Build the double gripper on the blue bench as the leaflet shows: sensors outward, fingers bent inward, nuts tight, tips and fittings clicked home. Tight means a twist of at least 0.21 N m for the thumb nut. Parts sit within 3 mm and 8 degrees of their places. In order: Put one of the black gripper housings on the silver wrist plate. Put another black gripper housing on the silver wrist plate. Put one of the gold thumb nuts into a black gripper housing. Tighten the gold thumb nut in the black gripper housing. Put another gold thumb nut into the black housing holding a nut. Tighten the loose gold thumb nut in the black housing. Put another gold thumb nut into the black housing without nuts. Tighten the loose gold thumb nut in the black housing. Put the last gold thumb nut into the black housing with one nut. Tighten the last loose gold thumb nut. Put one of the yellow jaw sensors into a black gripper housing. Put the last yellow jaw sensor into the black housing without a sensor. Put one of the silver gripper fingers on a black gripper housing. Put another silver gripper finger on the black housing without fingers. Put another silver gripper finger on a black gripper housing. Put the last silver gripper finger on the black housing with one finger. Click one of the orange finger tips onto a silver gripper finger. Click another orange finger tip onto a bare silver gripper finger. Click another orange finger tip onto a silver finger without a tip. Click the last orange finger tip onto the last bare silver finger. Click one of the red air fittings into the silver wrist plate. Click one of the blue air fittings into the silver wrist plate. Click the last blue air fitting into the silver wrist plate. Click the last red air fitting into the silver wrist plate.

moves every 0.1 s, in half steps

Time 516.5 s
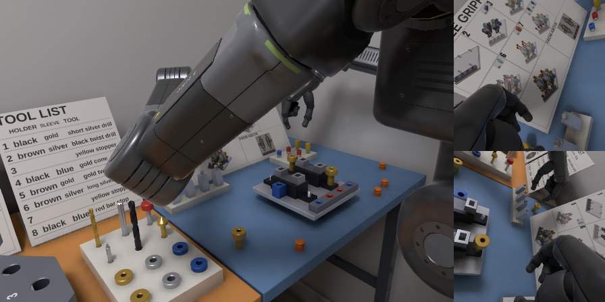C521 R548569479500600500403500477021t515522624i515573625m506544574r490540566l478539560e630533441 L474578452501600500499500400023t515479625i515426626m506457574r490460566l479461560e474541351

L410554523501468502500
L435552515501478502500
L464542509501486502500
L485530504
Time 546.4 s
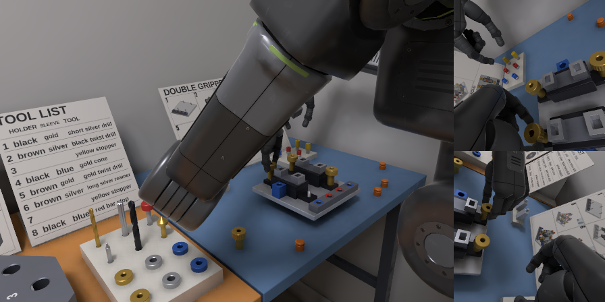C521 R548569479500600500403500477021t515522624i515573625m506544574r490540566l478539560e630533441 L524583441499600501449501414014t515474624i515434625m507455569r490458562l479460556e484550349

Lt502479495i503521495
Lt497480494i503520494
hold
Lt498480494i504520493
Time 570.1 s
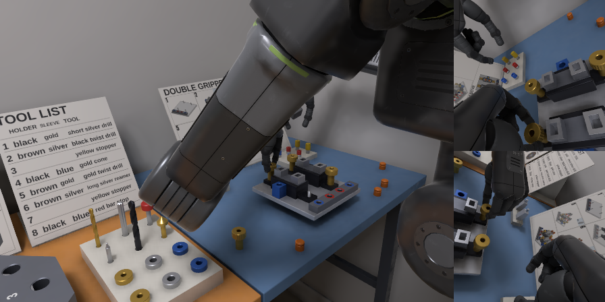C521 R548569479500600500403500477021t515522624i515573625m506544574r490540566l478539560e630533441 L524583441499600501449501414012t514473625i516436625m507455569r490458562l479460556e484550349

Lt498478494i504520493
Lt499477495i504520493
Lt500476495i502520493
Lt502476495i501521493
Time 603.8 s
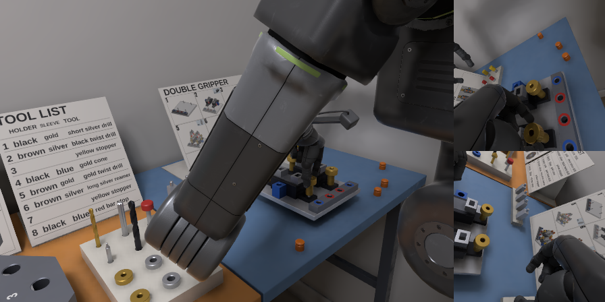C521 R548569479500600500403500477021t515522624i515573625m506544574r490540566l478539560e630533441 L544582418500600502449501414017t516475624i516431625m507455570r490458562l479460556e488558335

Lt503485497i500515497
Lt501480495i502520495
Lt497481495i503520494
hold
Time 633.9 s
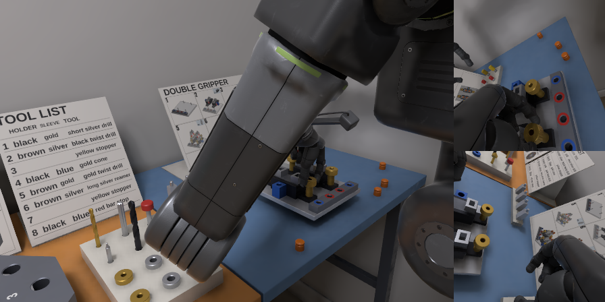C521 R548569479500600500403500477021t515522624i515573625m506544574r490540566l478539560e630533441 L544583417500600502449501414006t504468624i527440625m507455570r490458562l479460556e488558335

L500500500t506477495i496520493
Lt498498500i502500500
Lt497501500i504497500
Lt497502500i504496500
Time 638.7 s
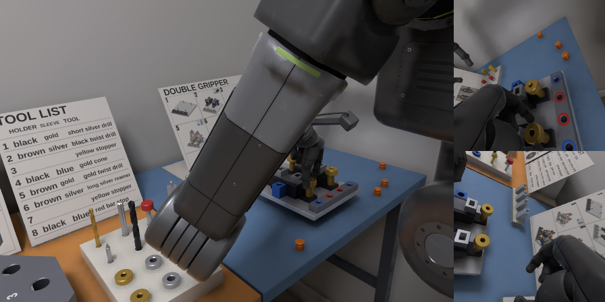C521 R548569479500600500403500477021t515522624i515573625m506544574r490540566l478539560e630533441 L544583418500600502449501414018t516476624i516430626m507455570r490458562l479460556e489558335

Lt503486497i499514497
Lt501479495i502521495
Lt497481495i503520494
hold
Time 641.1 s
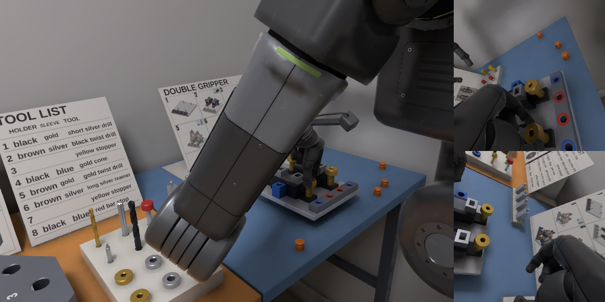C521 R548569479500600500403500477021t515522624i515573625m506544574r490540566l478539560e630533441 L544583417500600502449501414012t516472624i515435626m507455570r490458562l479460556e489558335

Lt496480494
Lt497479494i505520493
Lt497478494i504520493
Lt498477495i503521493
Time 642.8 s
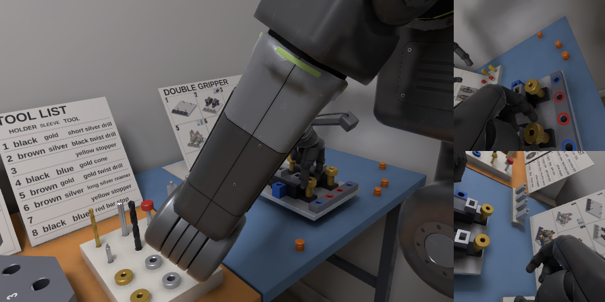C521 R548569479500600500403500477021t515522624i515573625m506544574r490540566l478539560e630533441 L544583418500600502449501414015t507474624i524432625m507455570r490458562l479460556e489558335

hold
L500500500t505504500i496497500r500500502l500500502
L500502500497500500500i498498500r500500501l500501501
L500502500
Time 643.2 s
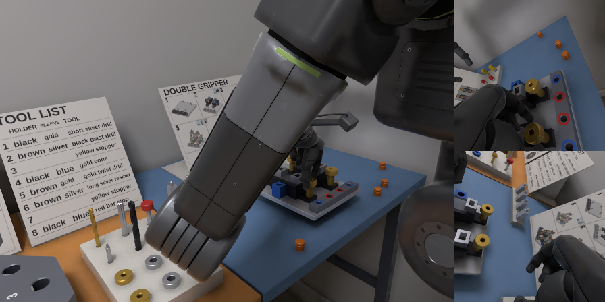C521 R548569479500600500403500477021t515522624i515573625m506544574r490540566l478539560e630533441 L544584418500600501449501414020t515478624i516429625m507456574r490460566l479460559e489558335

Li499499500l500501501
hold
L499498498
Lt500495500i500505500
hold
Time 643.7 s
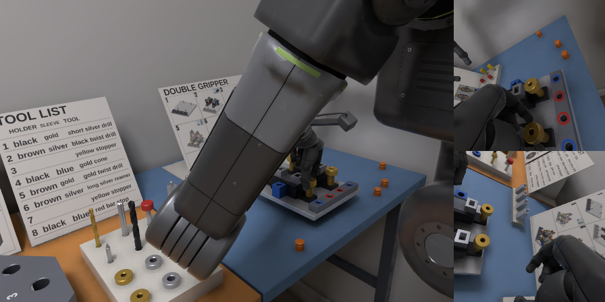C521 R548569479500600500403500477021t515522624i515573625m506544574r490540566l478539560e630533441 L543584418500600500449500414017t515476624i515431626m507456574r490460566l478461560e489558335

Lt500495500i500505500
Lt500495500i500505500
Lt500501500i500505500
Lt500494498i500506498
Lt502477493i503522492m500500498r500500498l501500498
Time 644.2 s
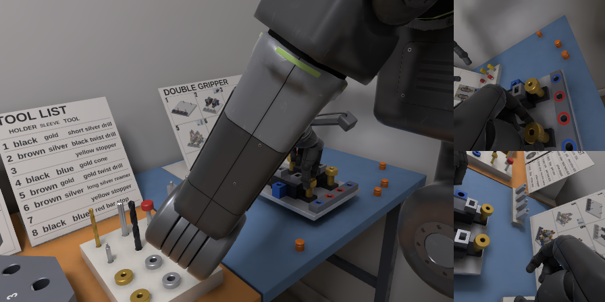C521 R548569479500600500403500477021t515522624i515573625m506544574r490540566l478539560e630533441 L543584418500600500449500414013t515474624i515435625m507456574r490460566l478461560e489558335

Lt504462484i507535483m500500497r500500497
L499498498500506500500t505457479i508539478m500500497l501500497
L499498498500518500500t506457479i509540478m500500497r500500497
L500498500500530500500m500500497r500500497l501500497
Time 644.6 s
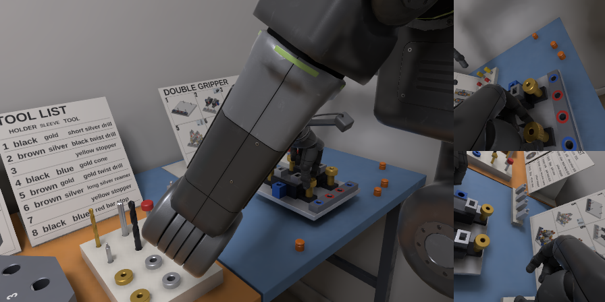C521 R548569479500600500403500477021t515522624i515573625m506544574r490540566l478539560e630533441 L543584418500600500443500418010t516471624i515436625m507456570r490460562l479461556e488557336

L500498500500534500500m500500497r500500497
L502498499500536500500m500500497r500500497l500500498
L502498499500534500500t502459479m500500497r500500497l500500498
L502498499500532500500
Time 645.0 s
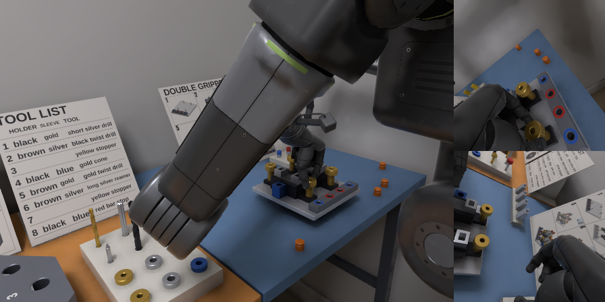C521 R547569479500600500403500477021t515522624i515573625m506544574r490540566l478539560e630533441 L543584418500600500426500433010t521471624i515436625m507456566r491460559l479461553e483553340

L503498497502528499500t498459479m500500497r499499498l500499498
L503498497502524499500
L503498497500516500500
L503498497500512500500t496460480i509541477m499499499r500499499l500499499
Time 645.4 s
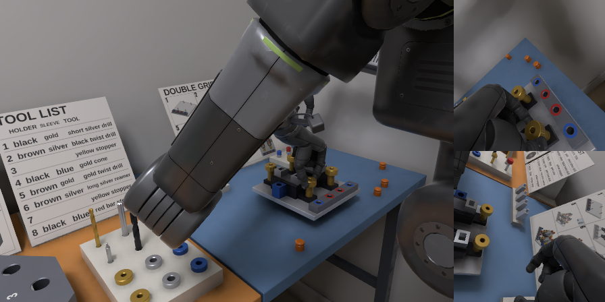C521 R547569479500600500403500477021t515522624i515573625m506544574r490540566l478539560e630533441 L543584418500600501418500443009t522470624i515436625m507456563r490460557l479460552e481551342

L503498497500508500500
L503498497500508500500
L503498497499508498500t495460480r500498499l500499500
L503498497499508498500
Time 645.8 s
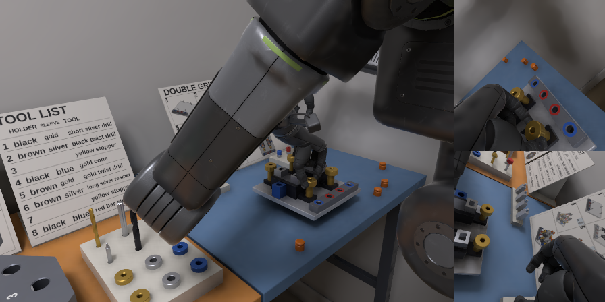C521 R548569479500600500403500477021t515522624i515573625m506544574r490540566l478539560e630533441 L543584418500600501415500447010t522470624i515436625m506455563r490458556l478459551e481550343

L503498497500508500500
L503498497500508500500t493460480i508541476
L503498497500508500500
L503498497500508500500
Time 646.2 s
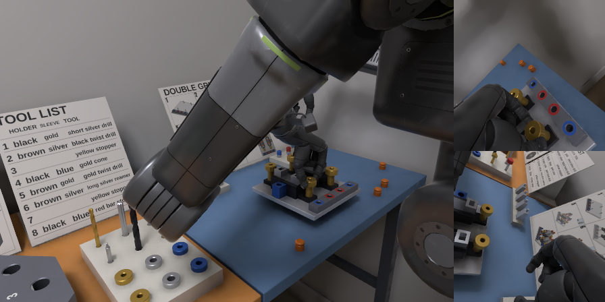C521 R548569479500600500403500477021t515522624i515573625m506544574r490540566l478539560e630533441 L543584418500600501413500451010t521470624i515436625m506455563r490457556l478458551e481550344

L503498497500508500500
L502498499500498500500
hold
Lt492460480i508542476
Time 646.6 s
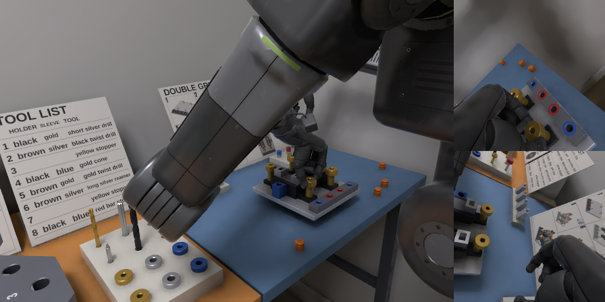C521 R548569479500600500403500477021t515522624i515573625m506544574r490540566l478539560e630533441 L543584418500600501413500451010t521470624i515436625m506455563r490457556l478458551e481550344

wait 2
Lt496479493i504524491
Lt501500500i500501500
Lt500501500i500499500
Lt499501500i500498500
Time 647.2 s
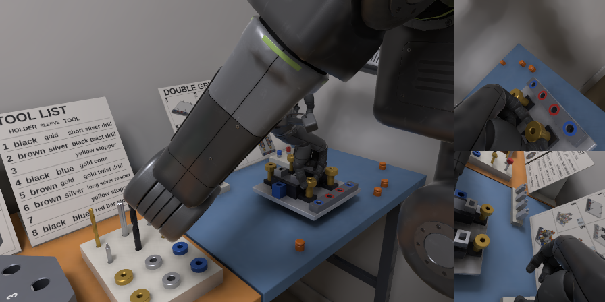C521 R548569479500600500403500477021t515522624i515573625m506544574r490540566l478539560e630533441 L543584418500600501413500451014t522474624i515434625m506455563r490457556l478458551e481550344

Lt498501500i500498500
Lt499501500i500498500
Lt497506500i500494500m500502503r500501504l501502502
Lt495506500i500496500m500501506l500501502
Lt495504500m500500506r500503504l500502505
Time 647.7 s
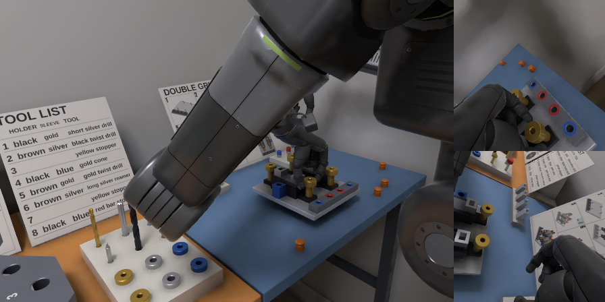C521 R548569479500600500403500477021t515522624i515573625m506544574r490540566l478539560e630533441 L543584418500600501413500451022t517479624i515428625m506456567r490458559l478459553e481550344

Lt497500500m500500506r500501505
Lm500500505r500501505
Lm500501504r500500504l501500502
Lm500500502
Lt499500500m500500502r500500502l500500502
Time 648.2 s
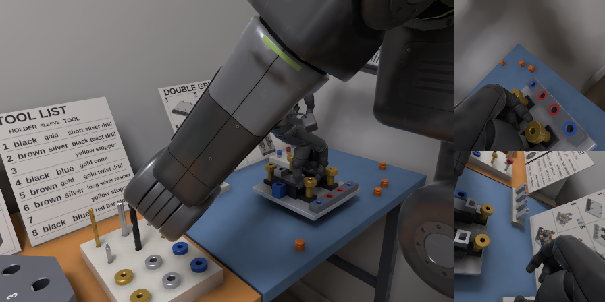C521 R548569479500600500403500477021t515522624i515573625m506544574r490540566l478539560e630533441 L543584418500600501413500451021t515478624i515428625m506457574r490460566l478461558e481550344

Ll500500502
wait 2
Rt500499501i500501501m500500501
Rt500492502i501509502m500501512
Rt500480502i503519502m499513534
Rt500472500i505524500m497544547
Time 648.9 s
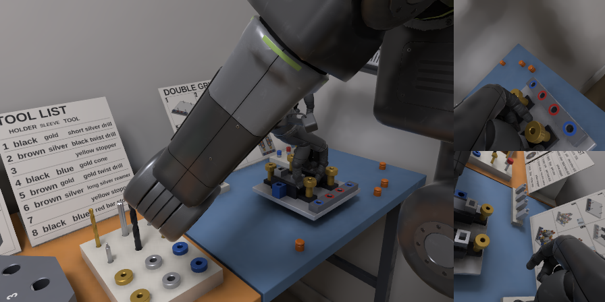C521 R548569479500600500403500477036t515513626i517583627m506545590r490540566l478539560e630533441 L543584418500600501413500451021t515478624i515428625m506457574r490460566l479461559e481550344

Rt500475497i506520498m501557536
Ri505514497m502545515
Rm502524501
hold
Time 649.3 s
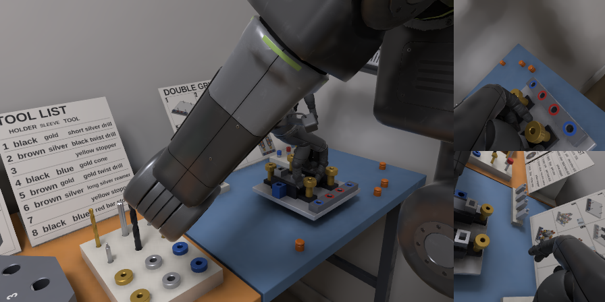C521 R548569479500600500403500477096t515488623i523604625m506603626r490540566l478539560e630533441 L543584418500600501413500451021t515478624i515428625m506457574r490460566l479461559e481550344

hold
hold
R501498502500504500500t500510501i501494501m500494500 L500478497
R502500506500508500500t500515501i501488501m500488500 L499458498
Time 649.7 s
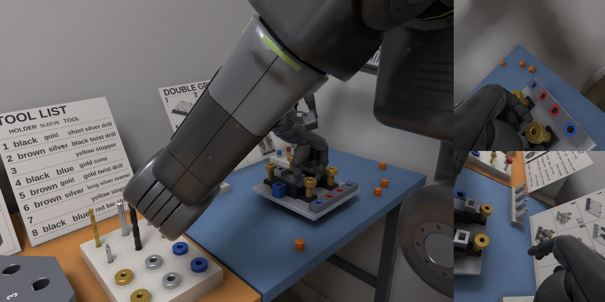C521 R548569479500600500402500479092t515494624i524600626m506602625r490540566l478539560e630533441 L543582418500600501413501451021t515478624i515428625m506457574r490460566l479461559e481550344

R505504512500516500500t500515501m500488500 L491434502500498500500
R505506519500524500500t500512500i500494498m500488500 L479422509
R507510528500536500500t500513500i500493499m500488500 L451416522500494500500
R508512535500544500500t500513500i500489500m500488500 L423416535500492500500
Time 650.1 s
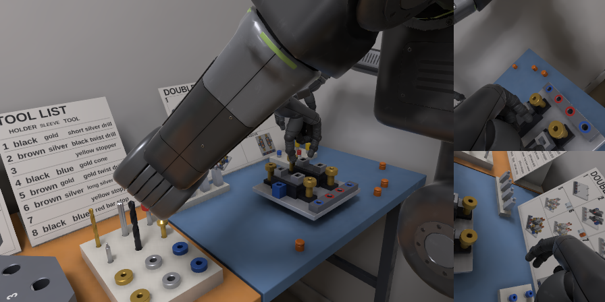C521 R549571484500600500400500498061t515511624i524588625m506586625r490540566l478539560e632534440 L537567421500600501414500449021t515478624i515428625m506457574r490460566l479461559e477545349

R512516539500550500500t500512500i500487500m500488500 L399432547500488500500
R512516542503554500500t500510500i500488500m500488500 L390448552500486500500
R513516544503556500500t500509500i500488500m500488500 L384466555500486500500
R511518545503556500500t500498500i500498500m500499500 L383474556500486500500
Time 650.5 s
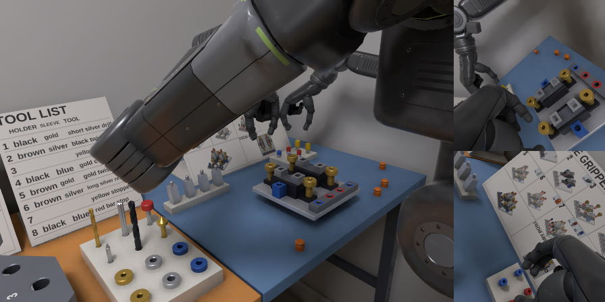C521 R551574493500600500406500533033t515524625i524572626m506571625r490540566l478539560e634536439 L515558432501600501419501442021t515478624i515428625m506457574r490460566l479461559e470536351

R511518545500556500500t501510498i499494499m500495498r500500499l501500499 L381484557498486501500
R511520545500556500500t500501500i500497500m500497500r500500501l501500500 L381488557498486501500
R513520544500556500500t500503500i500495500m500496500r500500501 L396494550500488500500
R510520544503556500500t500503500i500498500m500499500 L412498542501488502500
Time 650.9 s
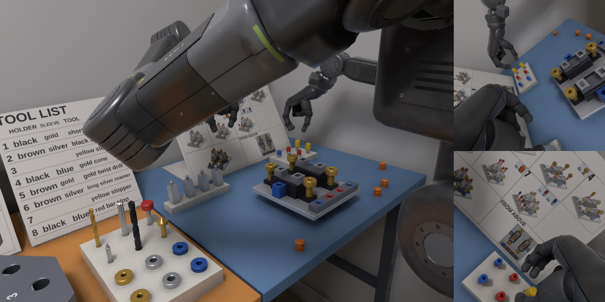C521 R553578501500600499422500562028t515526624i524569625m506568625r490540566l479539560e632538437 L495556442501600499424500435021t515478624i515428625m506457574r490460566l479461559e468530355

R512520542502556499500t502521494i499490498m500491497r500500497l500500498 L438500528501492502500
R512520542502554499500t500503500i500498500m500498500r500500499l500500499 L460500518501494502500
R512520539502550499500t501510497i499493498m500494498r500500498l500500498 L481498508
R510522534503544500500t499488503i501504501m500504502r500500502l500500501
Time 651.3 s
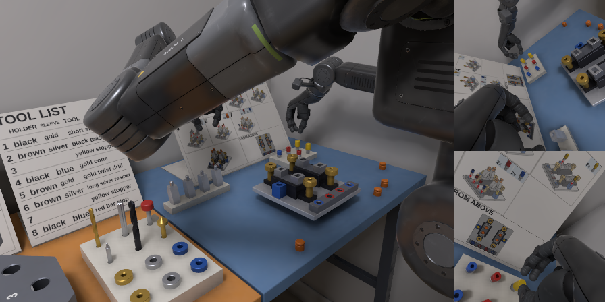C521 R555583511500600500453500588009t516538622i523562624m506563623r490540564l479539558e626539437 L486557446501600500427500432021t515478624i515428625m506457574r490460566l479461559e467528358

R508522525502534499500
R505522519500524500500
R503520510
R503520503t500499500
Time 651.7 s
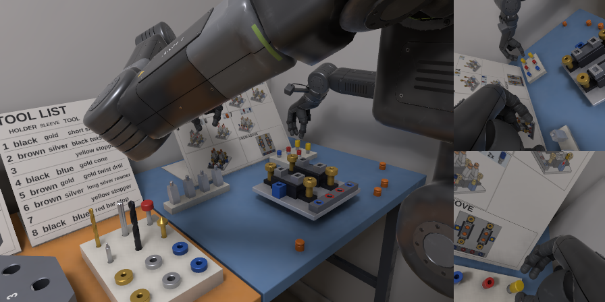C521 R556588514500600499466500594025t515527624i524566625m506567625r490540566l478539559e621539436 L486557446500600500427500432021t515478624i515428625m506457574r490460566l479461559e467527358

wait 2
R500498497
hold
R502498499500502500500
hold
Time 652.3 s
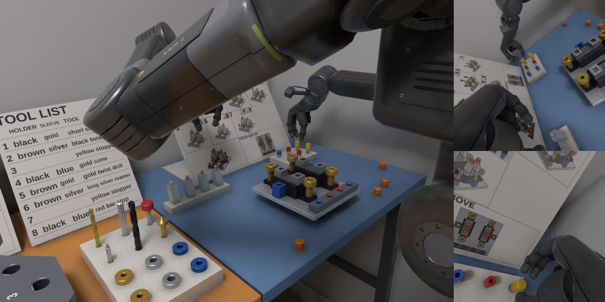C521 R556590514500600500466500594025t515527624i524567625m506567625r490540566l478539559e621540436 L486557446500600500427500432021t515478624i515428625m506457574r490460566l479461559e467527358

hold
hold
R502504499
R501512502503498500500
R501520502
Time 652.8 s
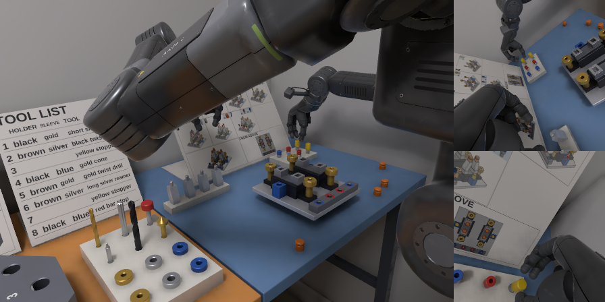C521 R556591515500600500466500594025t515527624i524567625m506567625r490540566l478539559e621540436 L486557446500600500427500432021t515478624i515428625m506457574r490460566l479461559e467527358

R503522500
R502518499
R502512499
R500504497500500500500
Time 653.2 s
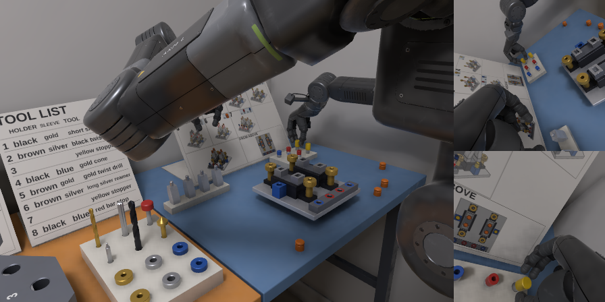C521 R556595515500600501466499594025t515527624i524567625m506567625r490540566l478539559e620541435 L486557446500600500427500432021t515478624i515428625m506457574r490460566l479461559e467527358

hold
hold
R502498499t500503500i500497500m500497500
Rt500505500i500495500m500495500
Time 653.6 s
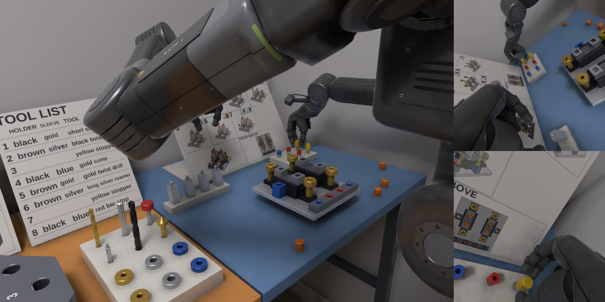C521 R556595515500600501466500594022t515528624i524565625m506565625r490540566l478539559e620541435 L486557446500600500427500432021t515478624i515428625m506457574r490460566l479461559e467527358

Ri500495500m500495500
Rt500504500i500495500m500495500
Rt500504500i500495500m500495500
Rt500504500i500495500m500495500
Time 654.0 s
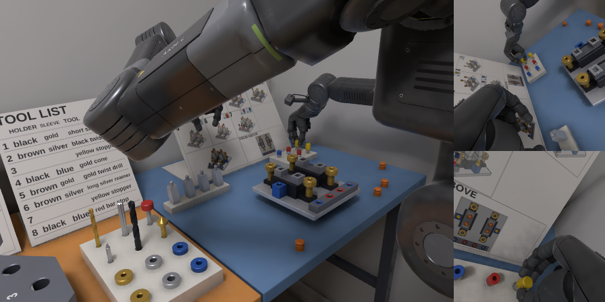C521 R556595515500600501466500594012t515533625i524559626m506559626r490540566l478539559e620541435 L486557446500600500427500432021t515478624i515428625m506457574r490460566l479461559e467527358

Rt500499500i500498500m500494500
Rt501507498i499497499m500497498r500500499
Rt501515495i498494497m500495496r500500497l501500498
Rm500496497
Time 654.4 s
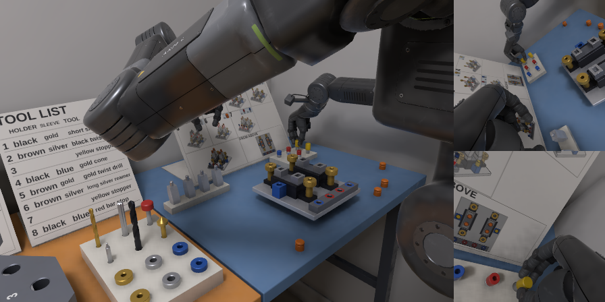C521 R556595515500600501466500594009t515534624i524558625m507558625r490540564l479539558e620541435 L486557446500600500427500432021t515478624i515428625m506457574r490460566l479461559e467527358

Rr500500497l501500497
Rt501512496r500500497
R500484497i499493498r500500497l501500498
R502462499t501513496m499494497r500500497l500500498
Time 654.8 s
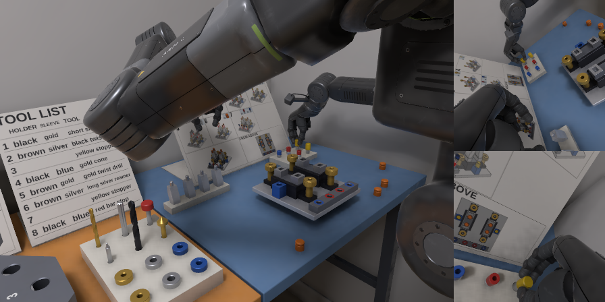C521 R556594515500600501466500594009t515534624i524558625m507558625r490540561l479540555e620541435 L486557446500600500427500432021t515478624i515428625m506457574r490460566l479461559e467527358

R502436493r500500497l500500498
R500418482l500500498
R500414456t501514495r500501497l500501498e532496504
R501420426t501516495i498492497m500493497l500501498
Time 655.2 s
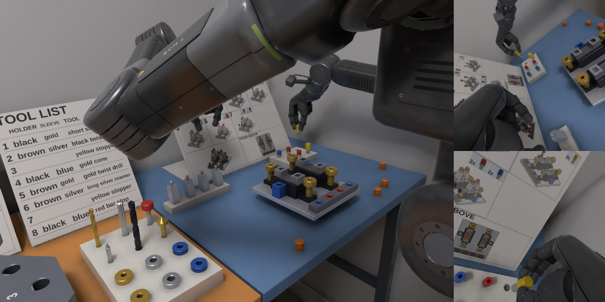C521 R556579510500600501466499594008t515535624i524558625m506558625r490540558l478540553e624540436 L486557446500600500427500432021t515478624i515428625m506457574r490460566l479461559e467527358

R502434397t501517494i498491497
R503450378m500492497r500501499l500501499
R502468371l500501499
R501480367r500502499
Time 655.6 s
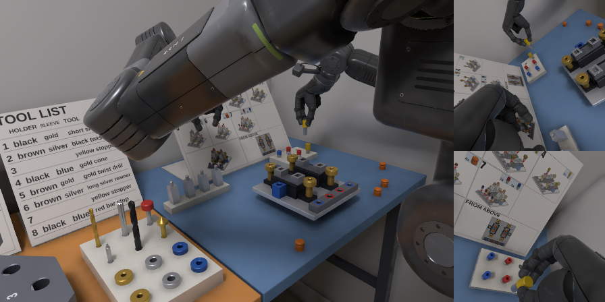C521 R557570487500600502466498594008t515535624i524558625m506558625r490541557l478541551e633545431 L486557446500600500427500432021t515478624i515428625m506457574r490460566l479461559e467527358

R501490367
R501500367e517532465
R502508371e513530463
R501514377e508530460
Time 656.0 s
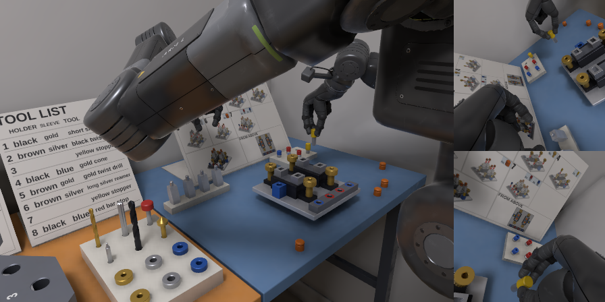C521 R557570462500600501466499594008t515535624i524558625m506558625r490542556l478542551e637551424 L486557446500600500427500432021t515478624i515428625m506457574r490460566l479461559e468528358

R501518395e504528461
R499522420
R500524453
R501524479 L502498499
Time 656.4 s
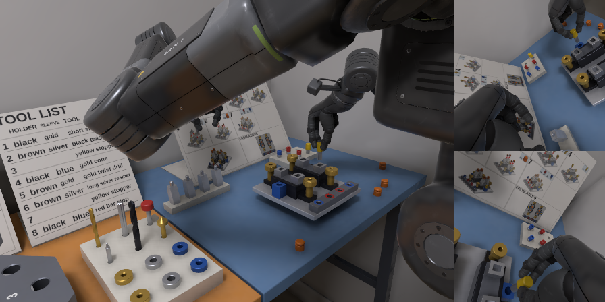C521 R557574448500600501466499594008t515535624i524558625m506558625r490542556l478542551e638556417 L486557446500600500427500432021t515478624i515428625m506457574r490460566l479461559e468527358

R502518493
hold
hold
hold
hold
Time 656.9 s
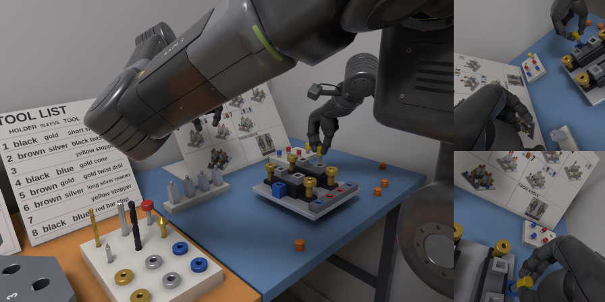C521 R557576448500600501466500594008t515535624i524558625m506558625r490542556l478542551e639557416 L486557446500600500427500432021t515478624i515428625m506457574r490460566l479461559e468528358

R503502500503500503500
R503506500505500506500
R503510500
R502510499
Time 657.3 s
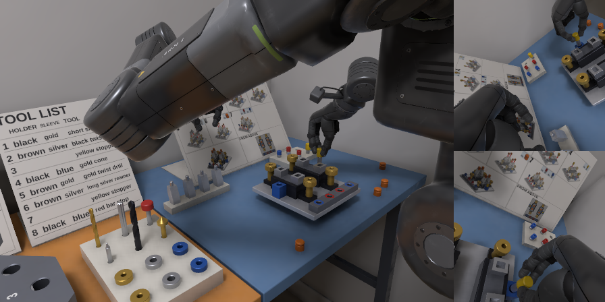C521 R557578448498600503466497594008t515535624i524558625m506558625r490542556l478542551e641557415 L486557446500600500427500432021t515478624i515428625m506457574r490460566l479461559e468528358

R502510499
R502510499
R502510499
R502510499
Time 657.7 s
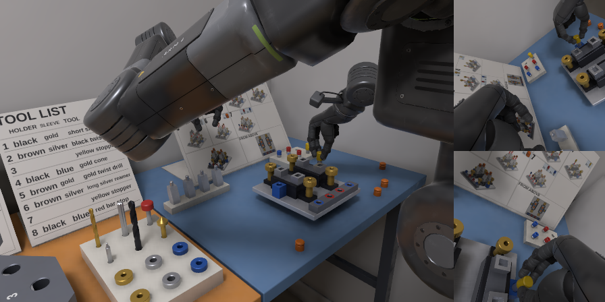C521 R557580448498600503466497594008t515535624i524558625m506558625r490542556l478542551e642557414 L486557446500600500427500432021t515478624i515428625m506457574r490460566l479461559e468528358

R502510499
R502510499
R502510499
R502510499
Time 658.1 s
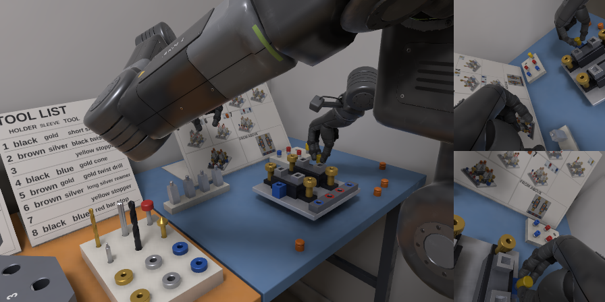C521 R557583448498600503466497594008t515535624i524558625m506558625r490542556l478542551e642558413 L486557446500600500427500432021t515478624i515428625m506457574r490460566l479461559e468528358

R502510499
R502508499
R502504499
hold
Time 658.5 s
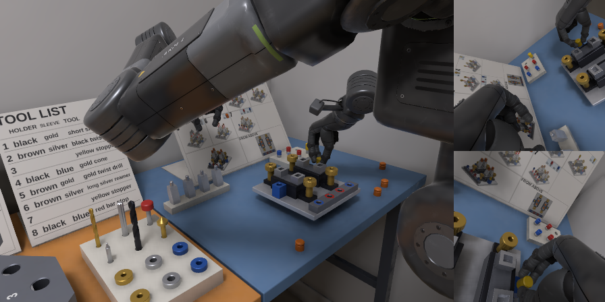C521 R557584448498600503466497594008t515535624i524558625m506558625r490542556l478542551e643558412 L486557446500600500427500432021t515478624i515428625m506457574r490460566l479461559e468528358

R502500499
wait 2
Rt500508497i499495498m500496498
Rt500501500i500499500m500499500
Rt500499500i500501500m500501500
Rt500499500i500502500m500502500
Rt500499500i500503500m500503500
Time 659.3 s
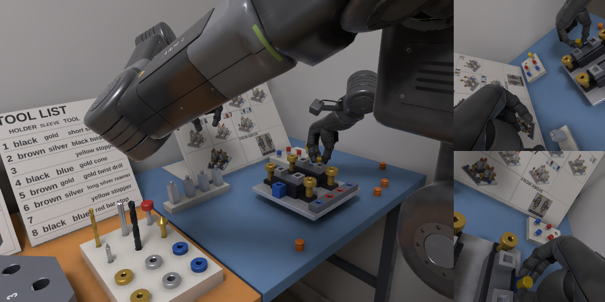C521 R557584448498600503466497594012t515532624i524560625m506560625r490542556l478542551e643558412 L486557446500600500427500432021t515478624i515428625m506457574r490460566l479461559e468528358

Rt500498500i500503500m500503500
Rt500497500i500503500m500503500
Rt500498500i500503500m500503500r500499502l500499501
Rr500499504l500499504
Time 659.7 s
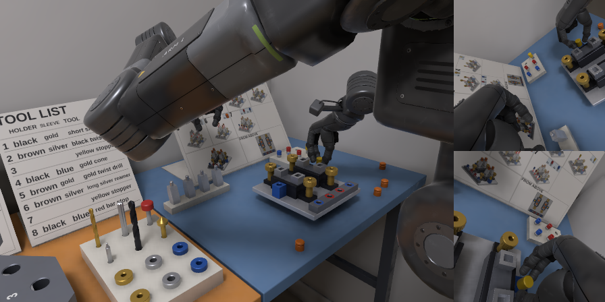C521 R557585448498600503466497594019t515530624i524564626m506563625r490542557l478541552e643558412 L486557446500600500427500432021t515478624i515428625m506457574r490460566l479461559e468528358

Ri499501500l500499503
Rr500499506l501499505
hold
Rr500499505l500500503
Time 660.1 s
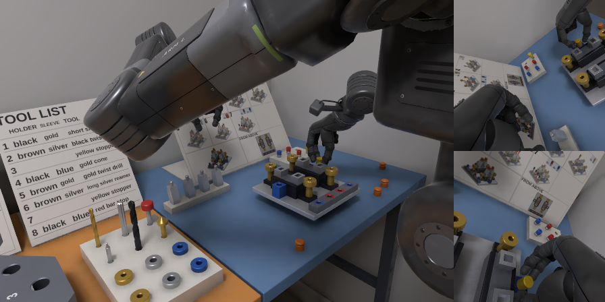C521 R557584448498600503466497594019t515530624i524564626m506564625r490540564l479540557e643558412 L486557446500600500427500432021t515478624i515428625m506457574r490460566l479461559e468528358

Rt500499500r500500502l500500502
Rr500500502
R502496499t500497500i500502500m500503500l501499502
R502480499
R500458500i500502500
